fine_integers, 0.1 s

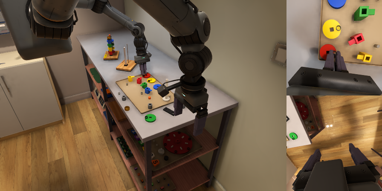R 346 -524 259, 0 0 -100, 0 -100 0, 94. L 538 215 40, 0 -19 -98, -100 2 0, 10. Base. Camera 26 -896 686, 34 75 -57, 90 -43 -3
34601,-52393,25886,-31415,-4,-5,9400,53847,21505,4011,21012,-21374,2085,1043,0,0,0

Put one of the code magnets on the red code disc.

34583,-52371,25864,-31413,-4,2,9400,53850,21782,3579,20854,-21226,2457,0,-4,10,0
